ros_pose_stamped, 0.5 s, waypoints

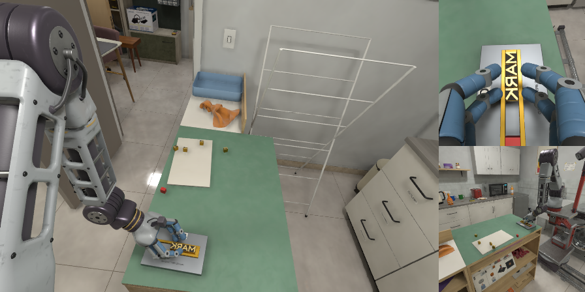R 555 -113 57, -2 -71 -71, -100 4 -1, 24, tips 18 -20 147, 18 19 146, -18 21 147, -18 -21 146. Base. Camera 298 -204 730, 74 0 -68, 9 -99 10
pose: {position: {x: 0.5555, y: -0.1129, z: 0.0569}, orientation: {x: 0.639, y: -0.666, z: 0.268, w: 0.275}}
gripper: {position: 0.0237}
thumb: {thumb_x: 0.0184, thumb_y: -0.0203, thumb_z: 0.1466}
index: {index_x: 0.0184, index_y: 0.0194, index_z: 0.1464}
middle: {middle_x: -0.0184, middle_y: 0.0211, middle_z: 0.1466}
ring: {ring_x: -0.0184, ring_y: -0.0212, ring_z: 0.1463}
base: {forward: 0.0000, left: 0.0000, turn_left: 0.000}

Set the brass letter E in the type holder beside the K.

pose: {position: {x: 0.5576, y: -0.1147, z: 0.0709}, orientation: {x: 0.632, y: -0.674, z: 0.270, w: 0.270}}
gripper: {position: 0.0312}
thumb: {thumb_x: 0.0184, thumb_y: -0.0238, thumb_z: 0.1465}
index: {index_x: 0.0184, index_y: 0.0229, index_z: 0.1465}
middle: {middle_x: -0.0184, middle_y: 0.0242, middle_z: 0.1464}
ring: {ring_x: -0.0184, ring_y: -0.0235, ring_z: 0.1466}
